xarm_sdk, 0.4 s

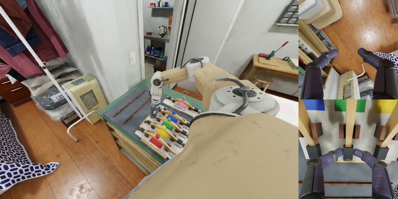R 351 -439 50, 1 2 -100, -10 100 2, 18, tips 0 -18 144, 0 17 144. L 375 249 227, -1 0 -100, 39 92 0, 41, tips 0 29 146, 0 -29 146. Base. Head -48 43. Camera 71 -63 649, 49 -55 -68, -75 -67 0
right.set_servo_cartesian([351.1, -438.7, 50.4, 179.0, 0.7, -174.5])
right.set_gripper_position(124)
right.move_thumb(0.0, -18.0, 144.2)
right.move_index(0.0, 17.0, 144.4)
left.set_servo_cartesian([375.3, 249.0, 227.0, 180.0, -0.4, 156.7])
left.set_gripper_position(278)
left.move_thumb(0.0, 29.0, 145.8)
left.move_index(0.0, -28.8, 146.3)
base.move(0.0, 0.0, 0.0)
head.move(-48.2, 42.9)

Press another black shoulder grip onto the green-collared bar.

right.set_servo_cartesian([350.5, -439.1, 52.9, 179.0, 0.7, -174.5])
right.set_gripper_position(241)
right.move_thumb(0.0, -26.3, 145.6)
right.move_index(0.0, 26.2, 146.5)
left.set_servo_cartesian([374.5, 248.6, 227.8, 179.9, -0.3, 156.7])
left.move_index(0.0, -29.4, 146.2)
base.move(0.1, 0.0, 0.0)
